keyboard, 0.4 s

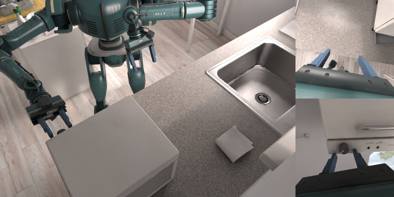R -281 591 341, 64 -1 -77, 76 20 62, 50. L -25 664 703, 23 91 -35, -83 0 -55, 88. Base. Camera 848, -1 79 61, 100 2 0

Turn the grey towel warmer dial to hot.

R> a28 f3 w40
